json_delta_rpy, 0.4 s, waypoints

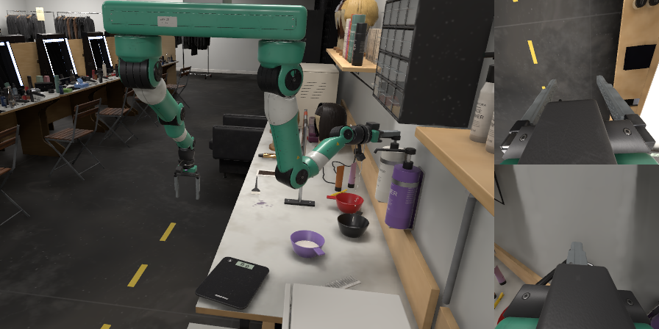R 341 -610 422, 53 -84 -5, -85 -53 0, 0. L 420 199 60, 0 0 -100, 0 -100 0, 80. Base. Camera -1072 -260 782, 93 12 -35, 14 -99 3

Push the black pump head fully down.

{"right": {"position": {"x": 0.0, "y": 0.0, "z": -16.7}, "rotation": {"roll": 0.8, "pitch": 0.5, "yaw": 0.0}, "grip": 0.01}, "left": {"position": {"x": -0.3, "y": 0.7, "z": -0.2}}, "base": {"forward": -0.3, "left": 0.3, "turn_left": 0.0}}
